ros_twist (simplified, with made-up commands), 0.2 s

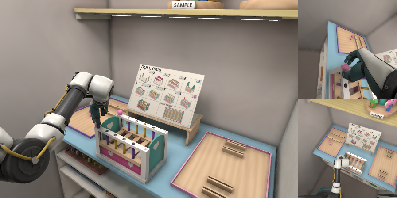R 532 -279 179, 0 -1 -100, 80 60 -1, 30, tips 15 25 124, 24 69 125, 7 69 125, -10 40 66, -21 39 59. Base. Camera -100 -637 601, 90 19 -40, 22 -97 3

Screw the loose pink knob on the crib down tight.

twist: {linear: {x: 0.003, y: -0.002, z: 0.000}, angular: {x: 0.01, y: 0.00, z: 1.99}}
gripper: {position: 0.030}
thumb: {thumb_x: 0.000, thumb_y: 0.000, thumb_z: 0.000}
index: {index_x: 0.000, index_y: 0.000, index_z: 0.000}
middle: {middle_x: 0.000, middle_y: 0.000, middle_z: 0.000}
ring: {ring_x: 0.000, ring_y: 0.000, ring_z: 0.000}
little: {little_x: 0.000, little_y: 0.000, little_z: 0.000}
cmd_vel: {linear: {x: 0.000, y: 0.000}, angular: {z: 0.00}}
